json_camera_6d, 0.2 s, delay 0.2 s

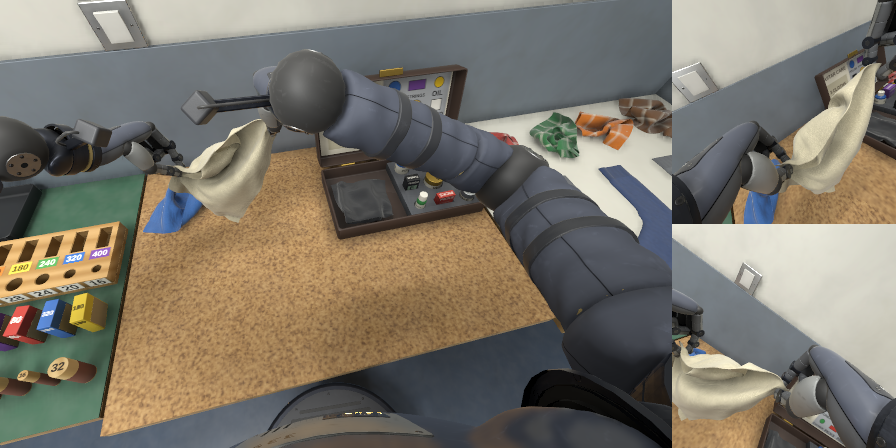R -106 -162 487, -18 29 94, -28 -93 24, 0, tips 16 40 123, 17 54 124, 7 45 63, -10 43 56, -22 42 51. L -291 -101 540, 35 41 84, -5 90 -42, 0, tips 15 -42 122, 17 -55 124, 7 -45 62, -10 -43 56, -22 -42 51. Base. Head -8 55. Camera 626, 0 -58 -82
{"right": {"position": [-0.106, -0.162, 0.487], "rotation": [-0.944, 0.216, -0.251, -0.276, -0.932, 0.235], "gripper": 0.000, "thumb": [0.016, 0.040, 0.123], "index": [0.017, 0.054, 0.124], "middle": [0.007, 0.045, 0.063], "ring": [-0.010, 0.043, 0.056], "little": [-0.022, 0.042, 0.051]}, "left": {"position": [-0.291, -0.101, 0.540], "rotation": [0.935, -0.106, -0.339, -0.051, 0.904, -0.425], "gripper": 0.000, "thumb": [0.015, -0.042, 0.122], "index": [0.017, -0.055, 0.124], "middle": [0.007, -0.045, 0.062], "ring": [-0.010, -0.043, 0.056], "little": [-0.022, -0.042, 0.051]}, "base": [0.000, 0.000, 0.000], "head": [-0.140, 0.958]}

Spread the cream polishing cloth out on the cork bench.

{"right": {"position": [-0.105, -0.162, 0.487], "rotation": [-0.944, 0.215, -0.251, -0.275, -0.932, 0.236], "gripper": 0.000, "thumb": [0.019, 0.069, 0.109], "index": [0.022, 0.025, 0.108], "middle": [0.006, 0.045, 0.063], "ring": [-0.010, 0.043, 0.056], "little": [-0.021, 0.041, 0.051]}, "left": {"position": [-0.290, -0.101, 0.539], "rotation": [0.935, -0.105, -0.338, -0.052, 0.904, -0.425], "gripper": 0.000, "thumb": [0.019, -0.068, 0.109], "index": [0.022, -0.029, 0.110], "middle": [0.007, -0.045, 0.062], "ring": [-0.010, -0.043, 0.056], "little": [-0.021, -0.042, 0.051]}, "base": [0.000, 0.000, 0.000], "head": [-0.143, 0.957]}
